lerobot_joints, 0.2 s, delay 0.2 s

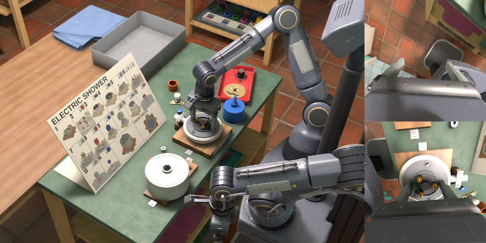R joints -11 38 30 99 -38 66 -31, 414 -11 79, 0 0 -100, 100 1 0, 74. L joints 17 -37 -20 135 -30 70 -2, 129 370 113, 0 0 -100, 42 -91 0, 110. Torso joints 416. Base. Camera -177 1031 1277, 39 -59 -71, -84 -55 0
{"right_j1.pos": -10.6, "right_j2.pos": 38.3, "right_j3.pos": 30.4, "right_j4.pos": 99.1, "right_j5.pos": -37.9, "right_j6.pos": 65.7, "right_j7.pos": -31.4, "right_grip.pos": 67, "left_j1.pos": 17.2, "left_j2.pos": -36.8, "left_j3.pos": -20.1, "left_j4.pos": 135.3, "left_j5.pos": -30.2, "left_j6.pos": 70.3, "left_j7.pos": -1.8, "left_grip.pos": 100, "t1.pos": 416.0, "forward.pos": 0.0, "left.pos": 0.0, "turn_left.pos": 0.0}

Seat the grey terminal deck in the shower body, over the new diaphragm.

{"right_j1.pos": -10.5, "right_j2.pos": 38.3, "right_j3.pos": 30.4, "right_j4.pos": 99.1, "right_j5.pos": -37.9, "right_j6.pos": 65.7, "right_j7.pos": -31.4, "right_grip.pos": 77, "left_j1.pos": 17.2, "left_j2.pos": -36.8, "left_j3.pos": -20.1, "left_j4.pos": 135.3, "left_j5.pos": -30.2, "left_j6.pos": 70.3, "left_j7.pos": -1.8, "left_grip.pos": 100, "t1.pos": 415.9, "forward.pos": 0.1, "left.pos": 0.1, "turn_left.pos": 0.0}
